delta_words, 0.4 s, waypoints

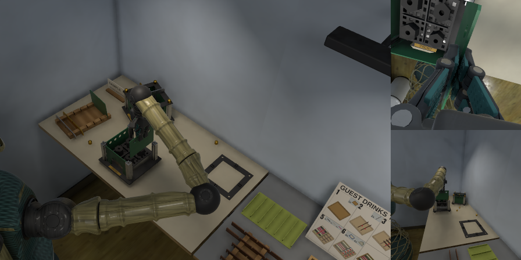R -137 1290 1192, 0 100 0, 77 0 -64, 3. Base. Camera 2332, 6 72 69, 100 -8 0

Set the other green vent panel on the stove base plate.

R right 2 down 13 near 3 tipaway 0 close 3 B500500500
